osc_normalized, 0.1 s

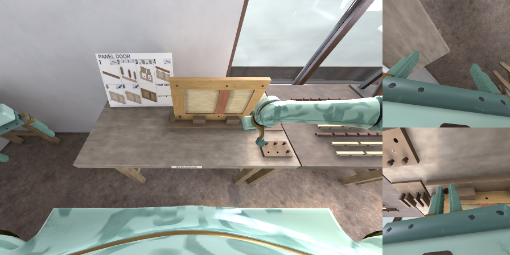R 458 -269 122, 34 -12 -93, -4 99 -15, 12. L 302 496 263, 0 0 -100, -71 70 -1, 108. Base. Head 0 55. Camera 122 0 611, 57 0 -82, 0 -100 0

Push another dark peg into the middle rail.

[0.044, 0.098, -0.018, -0.012, -0.110, 0.022, 1.00, 0.000, 0.000, 0.000, 0.000, 0.000, 0.000, -0.96, 0.000, 0.000, 0.000, 0.000, 0.000]
